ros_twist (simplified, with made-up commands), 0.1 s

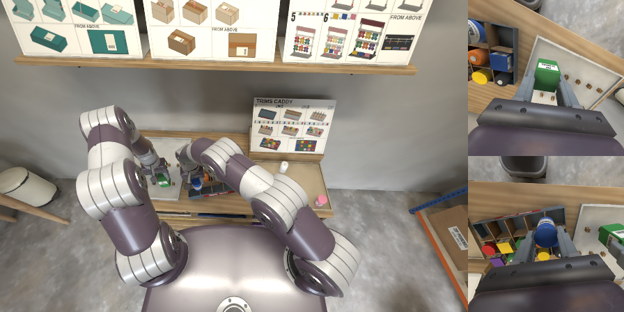R 396 201 977, 0 0 -100, -22 97 0, 43. L 412 368 978, -1 -1 -100, -22 98 -1, 43. Base. Camera 15 12 1757, 57 2 -82, 4 -100 1

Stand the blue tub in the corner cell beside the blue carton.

right_twist: {linear: {x: 0.000, y: 0.000, z: 0.000}, angular: {x: 0.00, y: 0.00, z: 0.00}}
right_gripper: {position: 0.033}
left_twist: {linear: {x: 0.000, y: 0.000, z: 0.000}, angular: {x: 0.00, y: 0.00, z: 0.00}}
left_gripper: {position: 0.032}
cmd_vel: {linear: {x: -0.001, y: 0.094}, angular: {z: 0.01}}
